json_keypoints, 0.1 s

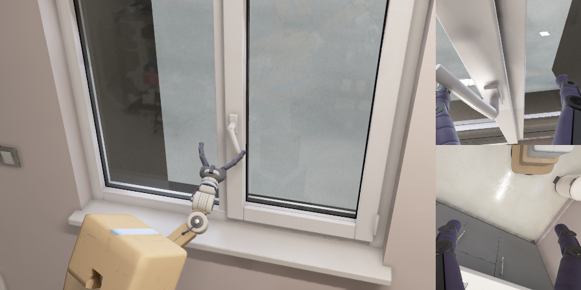R 359 -282 1360, 0 0 -100, 0 100 0, 126, tips 0 -74 146, 0 74 147. L 331 807 1469, 38 85 37, -92 38 7, 126, tips 0 74 146, 0 -84 141. Camera 143 -685 2342, 10 86 -50, 99 -13 -3
{"right": {"points": [359.0, -282.3, 1479.7, 358.7, -355.2, 1359.6, 358.6, -209.1, 1359.8], "thumb": [0.0, -74.4, 146.1], "index": [0.0, 73.6, 146.7]}, "left": {"points": [286.4, 704.9, 1425.2, 264.0, 834.8, 1473.8, 398.9, 779.4, 1464.2], "thumb": [0.0, 74.2, 146.0], "index": [0.0, -84.3, 141.5]}}

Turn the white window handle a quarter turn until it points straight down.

{"right": {"points": [358.4, -281.6, 1480.0, 358.3, -354.6, 1360.0, 358.2, -208.5, 1360.0]}, "left": {"points": [271.7, 714.9, 1418.8, 247.5, 843.8, 1469.1, 383.4, 792.0, 1455.2], "thumb": [0.0, 74.2, 145.6], "index": [0.0, -61.7, 150.5]}}
